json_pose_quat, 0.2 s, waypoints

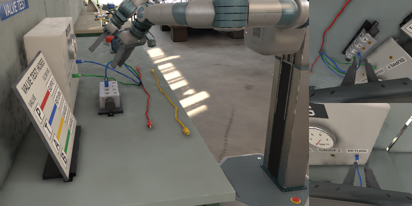R 866 -213 181, 70 -12 -71, -16 -99 0, 28. L 762 101 177, 48 -38 -79, 70 71 7, 28. Base. Camera 805 1400 526, -14 -92 -38, -99 16 -2
{"right": {"position": [0.866, -0.213, 0.181], "rotation": [0.032, 0.921, -0.074, 0.381], "gripper": 0.028}, "left": {"position": [0.762, 0.101, 0.177], "rotation": [0.310, 0.369, 0.872, -0.089], "gripper": 0.028}, "base": [0.000, 0.000, 0.000]}

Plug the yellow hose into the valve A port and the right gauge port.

{"right": {"position": [0.820, -0.225, 0.192], "rotation": [0.072, 0.908, -0.170, 0.376]}, "left": {"position": [0.731, 0.137, 0.194], "rotation": [0.226, 0.430, 0.873, -0.033]}}
